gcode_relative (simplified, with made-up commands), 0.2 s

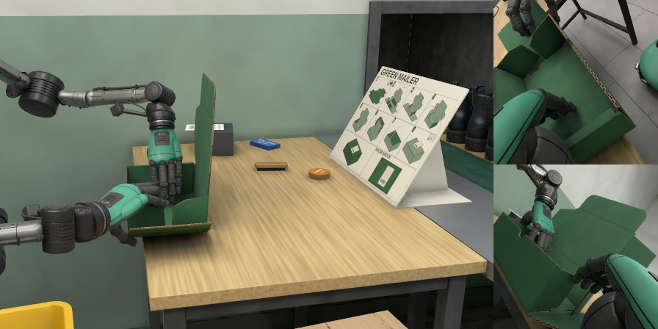R 404 -183 797, 54 45 -71, 56 44 70, 68, tips 16 5 124, 21 88 126, 4 88 125, -12 89 122, -27 89 109. L 490 54 775, 4 13 -99, 20 97 13, 96, tips 15 12 123, 20 -101 126, 3 -106 125, -13 -107 121, -27 -102 104. Base. Camera 231 -1189 1211, 34 89 -29, 93 -36 0

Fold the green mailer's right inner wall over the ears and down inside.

T1 G91 G1 X0.1 Y0.2 Z1.3 A0.0 B0.0 C0.0 S65.7
T2 M100 (middle) 0.2 -1.0 0.1
